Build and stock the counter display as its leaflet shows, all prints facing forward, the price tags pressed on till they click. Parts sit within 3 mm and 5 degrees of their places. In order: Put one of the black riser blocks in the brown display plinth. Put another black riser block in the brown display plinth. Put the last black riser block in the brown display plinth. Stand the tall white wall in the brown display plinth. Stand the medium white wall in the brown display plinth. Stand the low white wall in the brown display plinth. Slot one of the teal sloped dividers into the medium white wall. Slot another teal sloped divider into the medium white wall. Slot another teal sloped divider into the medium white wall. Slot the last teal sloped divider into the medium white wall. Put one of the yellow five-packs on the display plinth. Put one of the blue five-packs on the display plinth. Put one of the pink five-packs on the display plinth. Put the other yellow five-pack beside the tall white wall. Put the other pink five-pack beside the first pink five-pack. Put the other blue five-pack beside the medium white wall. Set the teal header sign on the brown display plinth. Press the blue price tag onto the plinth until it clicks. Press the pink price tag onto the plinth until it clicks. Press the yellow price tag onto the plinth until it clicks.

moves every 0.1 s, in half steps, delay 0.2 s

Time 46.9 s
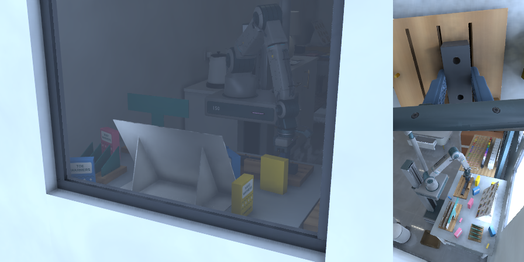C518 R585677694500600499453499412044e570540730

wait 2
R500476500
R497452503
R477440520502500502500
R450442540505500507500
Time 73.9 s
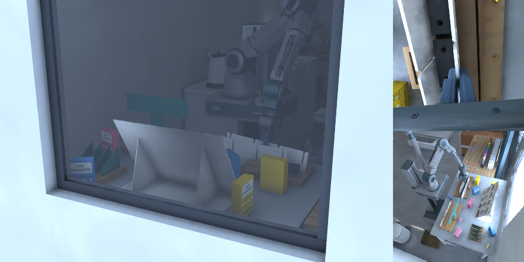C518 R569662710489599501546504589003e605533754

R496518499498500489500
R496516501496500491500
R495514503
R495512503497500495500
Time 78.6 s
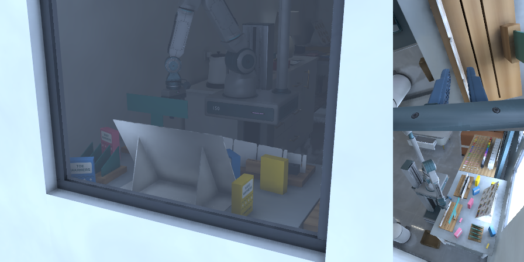C518 R476652782500600500439500421023e509509786

R500542500500492502500
hold
hold
hold
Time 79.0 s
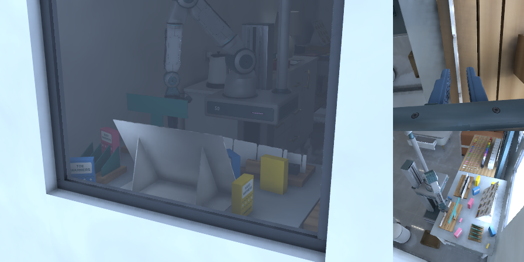C518 R475666783500600500452500412023e492521787

R502526502502500500500
R503548505
R502550502
R500534500
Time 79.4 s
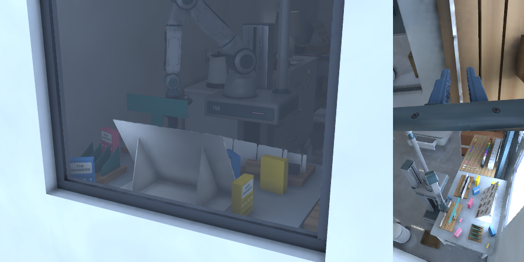C518 R476669783500600500452500412023e490522786

R500518500
hold
hold
R500498500500500502476
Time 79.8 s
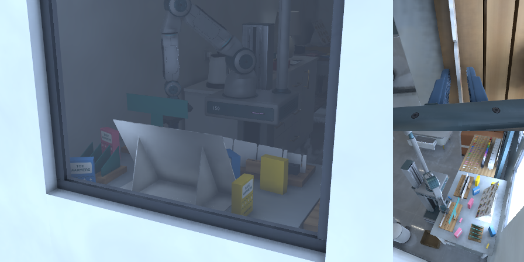C518 R476676783500600500452500412023e483529785

hold
R500500500500500500500
hold
hold
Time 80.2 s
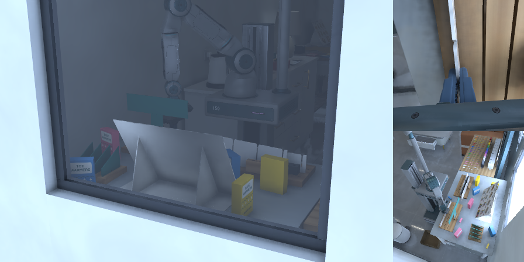C518 R476675783499600500452499412003e483529785

hold
R502478500
R502450500
R503418497
R506398493e597418505
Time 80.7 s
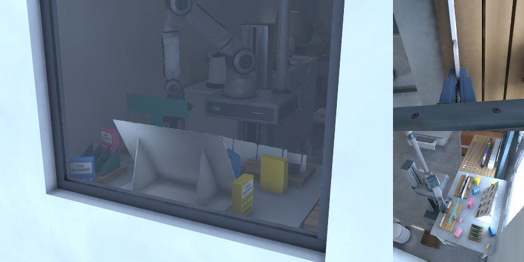C518 R476672783499600500452500412003e485528785

R512386480498500500500e618416503
R524384464
R539394443498498498500
R553414426498498498500
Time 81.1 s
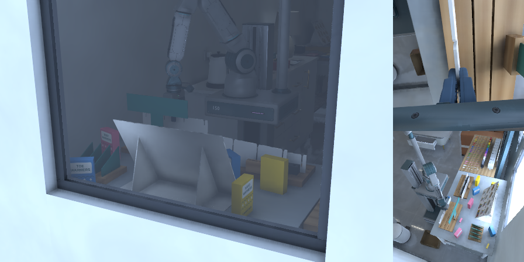C518 R478650780499600499452499412003e504511787

R565444410497500497500
R573470399497500497500
R578490396497498497500
R584500397497498497500
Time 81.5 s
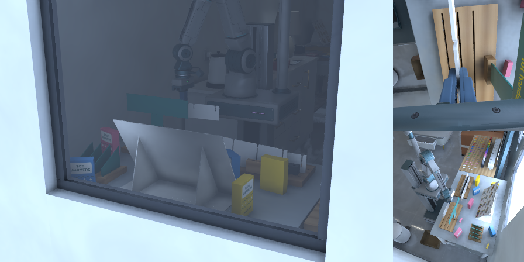C518 R490634764500600497452498412003e528501788

R592506405497500497500
R599506411497500497500
R607506421495498497500
R613508430
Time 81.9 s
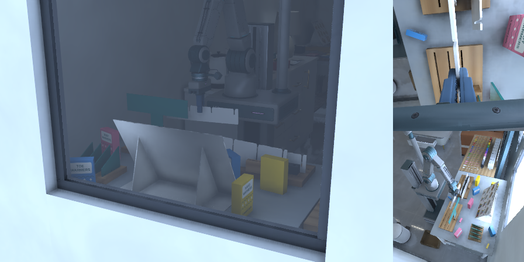C518 R508634743502600496453497412003e535501782

R620508446497500497500
R625508453495500497500
R627510464
R625516470496498499500
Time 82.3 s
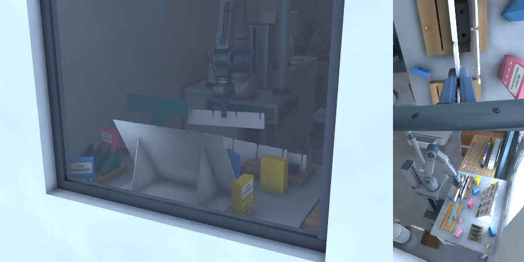C518 R533636729503600493453495412003e543501776

R620534473496498499500
R611554477
R592580483497500497500
R568596486
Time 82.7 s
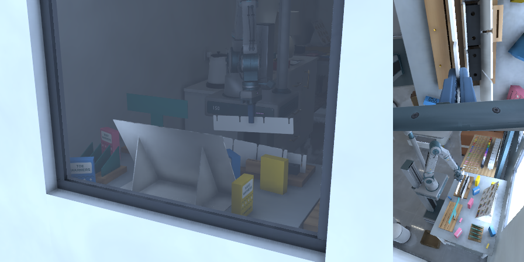C518 R559641722504599490454493412003e554504770

R539594492
R515578497
R502544500
hold
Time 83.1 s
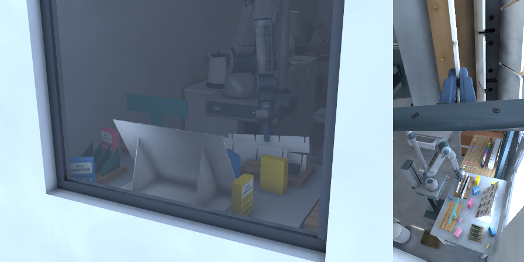C518 R572660720505599489454492412003e563516751

R500500502
hold
R498502500
R498508498
